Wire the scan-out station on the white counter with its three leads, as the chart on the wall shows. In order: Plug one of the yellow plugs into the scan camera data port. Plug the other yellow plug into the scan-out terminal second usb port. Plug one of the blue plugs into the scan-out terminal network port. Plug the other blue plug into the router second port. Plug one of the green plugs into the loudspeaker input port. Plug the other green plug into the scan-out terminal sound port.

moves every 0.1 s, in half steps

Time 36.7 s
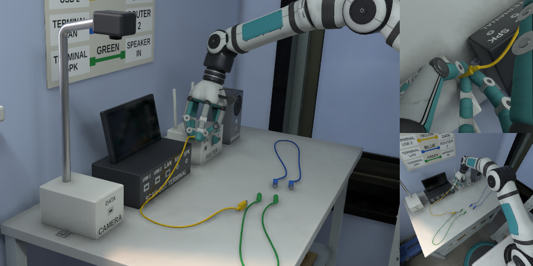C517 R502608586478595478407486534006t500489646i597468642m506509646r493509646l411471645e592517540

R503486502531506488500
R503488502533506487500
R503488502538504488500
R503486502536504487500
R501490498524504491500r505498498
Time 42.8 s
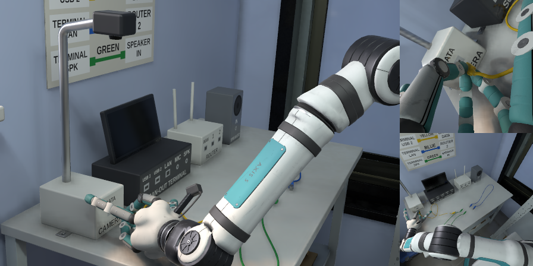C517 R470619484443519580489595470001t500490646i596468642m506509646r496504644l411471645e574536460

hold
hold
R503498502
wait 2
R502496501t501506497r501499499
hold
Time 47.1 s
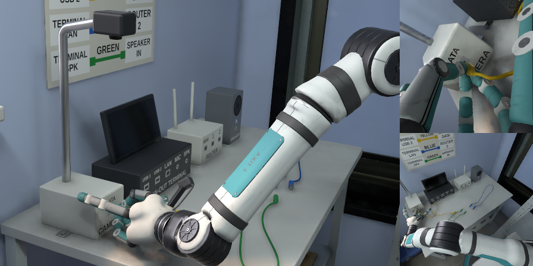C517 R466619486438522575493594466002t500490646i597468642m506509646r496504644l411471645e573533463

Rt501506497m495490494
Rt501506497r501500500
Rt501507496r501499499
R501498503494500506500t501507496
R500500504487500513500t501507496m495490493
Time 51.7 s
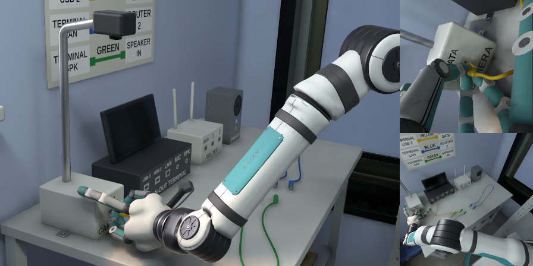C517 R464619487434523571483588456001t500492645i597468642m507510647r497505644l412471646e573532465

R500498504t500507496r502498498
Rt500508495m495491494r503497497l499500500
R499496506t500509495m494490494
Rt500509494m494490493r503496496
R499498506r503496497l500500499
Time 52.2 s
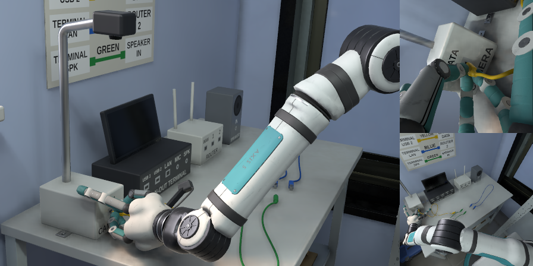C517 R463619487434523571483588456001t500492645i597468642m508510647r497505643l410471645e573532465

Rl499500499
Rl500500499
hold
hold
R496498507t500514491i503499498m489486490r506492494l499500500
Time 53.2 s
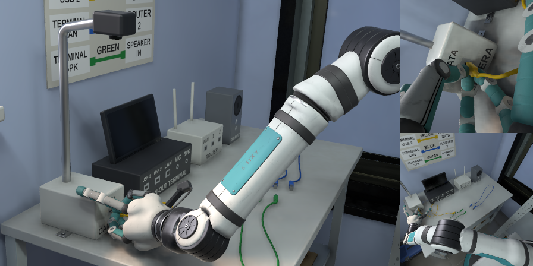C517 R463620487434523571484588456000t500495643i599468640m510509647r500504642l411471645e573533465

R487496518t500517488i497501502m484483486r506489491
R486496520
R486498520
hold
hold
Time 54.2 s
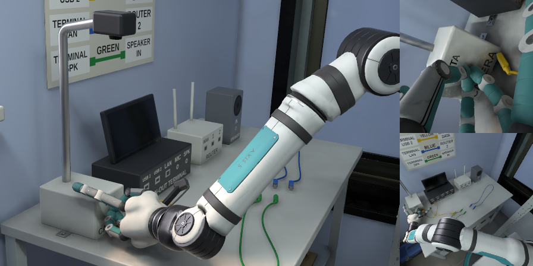C517 R461619489434523572483588456000t500495644i603466637m510505647r498507644l399467639e572533466

Ri514496489m493499503r498499503
Rt500501502m492497501r500496504
R498498508t500500501m494497500r497500505l498499498
R507496504t500495501m497501499r496502504
R517496499t500487500m500505496r493506498
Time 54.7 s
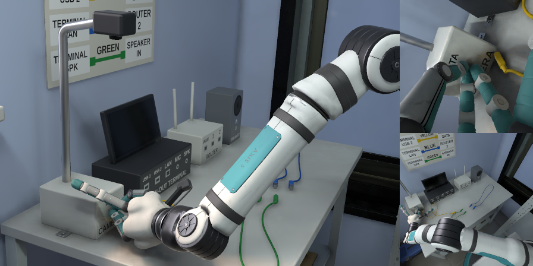C517 R463619489434523572483588456002t500490648i613464629m510506651r498504650l388464629e573532466

R528494491t500488499m503509496r490512497
R537492485t500490499m502508496r491513497
R539492481t500496499m503509498
R533496485t500499499m501506499
R517496494
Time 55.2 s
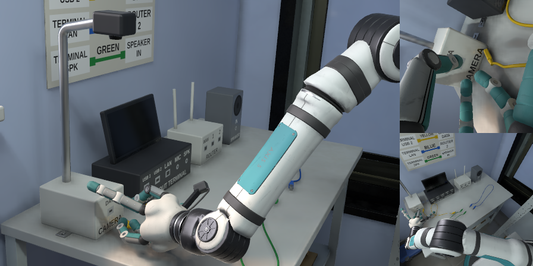C517 R471618485434523571483588456026t500479647i613464629m512516646r488517647l388464629e575527463

hold
hold
R511492497
R523482493
R535470484497502501500
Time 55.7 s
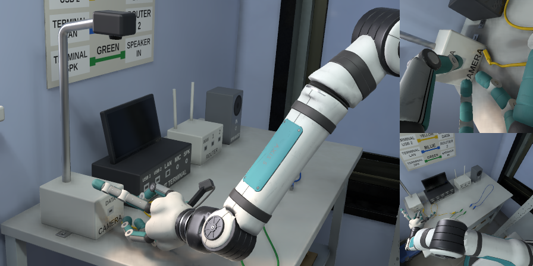C517 R474616484434523571483588456027t500479646i613464629m512517646r487517647l388464629e577524463

R545466480496506500500t500501500m500499500r502498499
R544466485489516496500t500501500m501500500r501499499
R538472490481524493500t500505498i499500501m498497499r503496498l501500501
R525482497468534490500t500501500i500499500m499500500r501499500l499500500
R516490505458542489500
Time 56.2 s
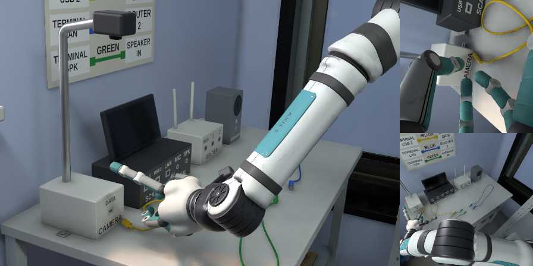C517 R484610481449537577478581446021t500482645i613463629m512516646r489515646l387464629e583515461

R511494509450544486500t500505498i499500501m497496498r503496498l503501502
R510496511445540486500t500500501i500500499m500500501r500499501l501500500
R510496511443538487500t500501500m500499500r500499500
R511496513442536488500t500506497i499501501m497495497r503495497l501500502
R509496512441534490500t500499500i503500498m501500500r501500500l499499499
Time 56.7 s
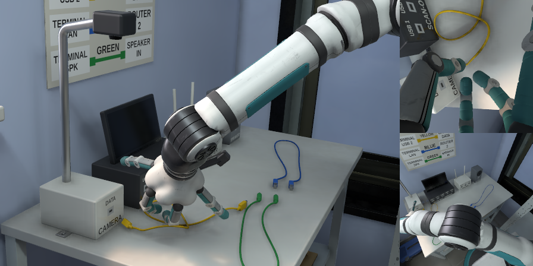C517 R487611483485581556459547422013t500486644i609464633m509513644r491511645l388464630e582510470

R511496513441532490500t500498501m500500501r499502501
R512498514440530492500
R510500515440530494500m501501501r499500501l499500499
R504506516448526497500t500503501m498498501r502497501
R496516519459520499500m497497500
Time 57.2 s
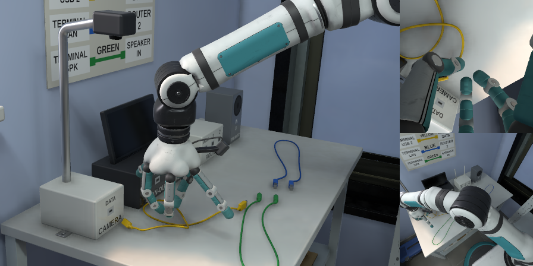C517 R489613485499600510439507421017t500484647i613464629m510514647r491513647l388463629e582507485

R484530519473514498500t500504500m497496500r503496500
R478542517487508499500t500505500m497495500r504495500
R477544514t500505500m497496500r504495499
R480538514497500501500t500505500m497495500r504495500
R487530511t500505500m496495500r505494501
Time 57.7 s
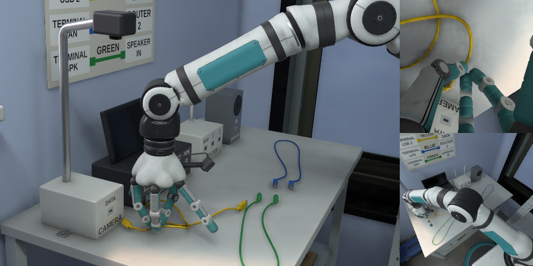C517 R483624489501600500435500424003t500491647i613464629m507508648r494507648l388463629e575517490

R493522508t500505500m495494502
R499512502t500505500m494494500r506494499
R502504501t500506500m493493497r506494497
Rt500507500m494495497r504496498
Rt500510494i498500502m491492495r508492495l501500501
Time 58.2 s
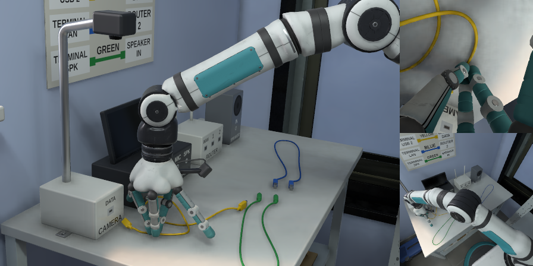C517 R482626489500600500435500424000t500494650i613464629m507504651r494505651l388463629e574519490

R502500501t500517488i495501504m486486490r513486490l503501503
Rt500521484i494502505m483481487r515482487l505502505
Ri494502505r515482487l506502505
R504500500i494502505l506502505
R504502500i494502505l506502505
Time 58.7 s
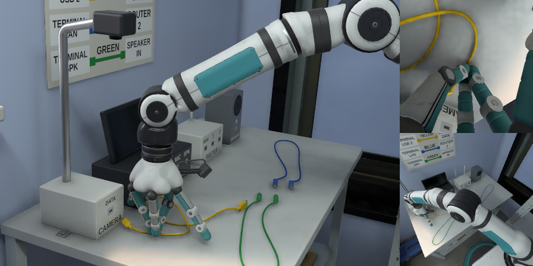C517 R482627489500600500435500424000t500495648i605466636m506503650r495503650l394466635e574519490

R508504498i494502504l506502504
R520504493t500521486i494502504l506502504
R532506489i494502504l506502504
R543506484i493502504l507502504
R546506481l507502504
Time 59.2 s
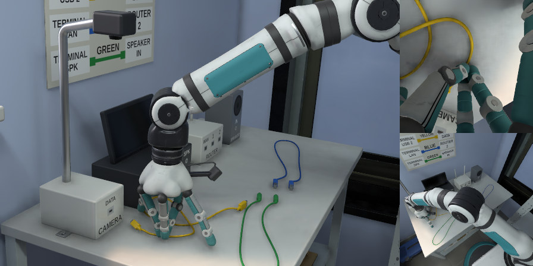C517 R488627486499600500435500424000t500494648i595469643m506503650r494503650l404469641e577515489

R549506480l507502504
R549504480i497501501l506502503
R550504479i497501501
R550504479i497501501
R549506480i498501501
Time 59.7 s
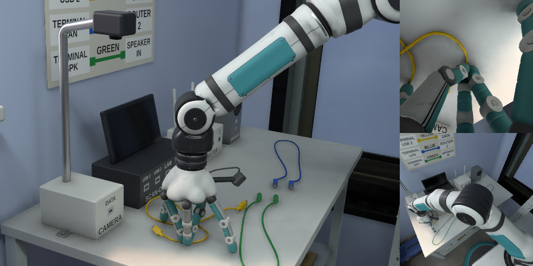C517 R499627481499600500435500424000t500494648i590471644m506503650r494503650l411471645e583506487

R545506483
R539504486
R530504490
R517504494
R511506497
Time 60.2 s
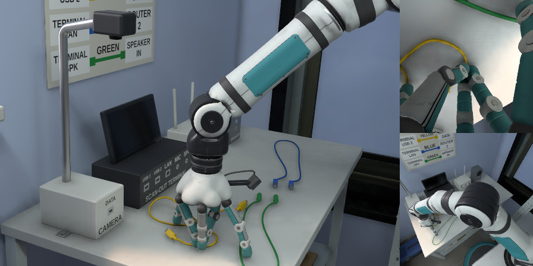C517 R505627478499600500435500424000t500494648i589471645m506503650r494502650l411471645e586502485

hold
hold
hold
R509496501t500519487i501499500m485485488r515485488l499500500
R511484504t500509492i509497495m493496496r509494494l491497495
R515462514t500493499i516495490m500506498r500506497l484495491
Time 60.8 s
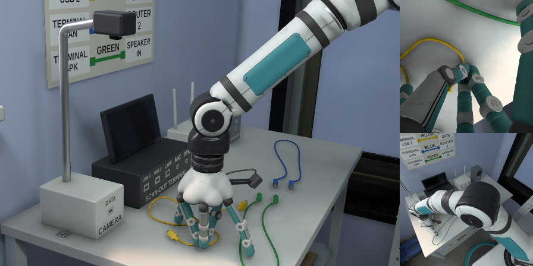C517 R506626478500600500435500424000t500494648i592470644m506502650r494503650l409470644e587501486

R520442521t500487499i517494488m506513499r495512497l479493486
R526430530m505512498r495513499l486495489
R530432532i509497493m506512500r495511500l491497492
R526446527m503505499r498504500
R517466518i504499497
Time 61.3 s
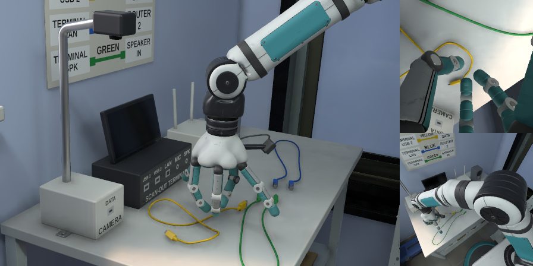C517 R512610486500600500435500424022t500481647i611464631m511515648r489515647l388463630e598491489

R508482510r500500499
Ri501500499m500500499
hold
hold
R457500498500514500500
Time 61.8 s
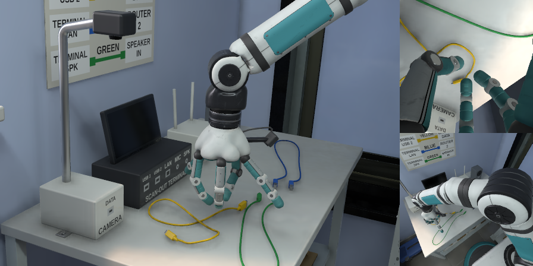C517 R512608487500600500434500425022t500481647i613464629m511515646r489515646l387463629e599490490

R412500496500528500500t500504499i499500501m498498499r502497499l501501501
R398504495500530500500t500501500i501500500m499500500r501499500l500501500
R413502494502526501500t500503499i499500501m498498499r502498499l501500501
R453498497501516503500t500499501i500500499m500500501r499501501l499500499
R488496500
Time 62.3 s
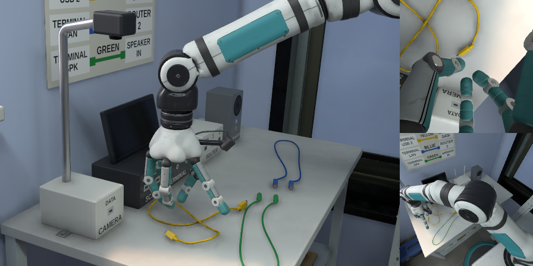C517 R491609485501600500419501441018t500483646i610464632m510514646r490514646l388464629e584504489

Ri503499497
Ri502499498
R502500501
R502510501i503499497
R502522501
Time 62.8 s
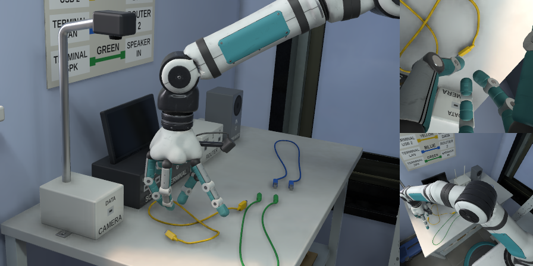C517 R491610486500600500419500441020t500482647i610464632m510514647r489515647l387464629e584504489

R502540501
R503552499500498500500i503499497
R503558499
R502554501
R503544502
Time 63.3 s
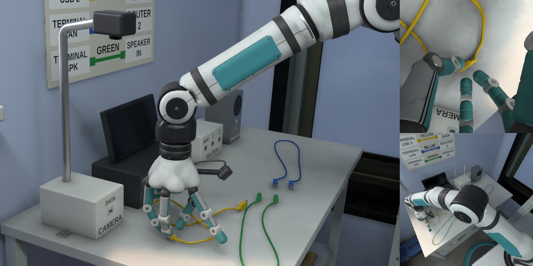C517 R491625486500600500420500440020t500482647i611464631m510514647r489515647l387464629e579510489

R504530500
R503516499
R503506499
hold
Rt500502500m499498500r502498500
Rt500506500m497496500r503496500
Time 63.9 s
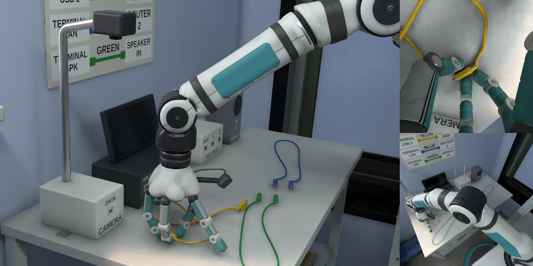C517 R491628485500600500420500440019t500482647i611464631m510514647r489514647l387464629e578512489

Rm497496500
R503504502m496495500r504495500
Rt500502498i501500499m499498498r502498498l501500501
Rt500505496i499500500m498497497r502496497l503500503
Rt500508495i496501503m496496496r503495496l505501505
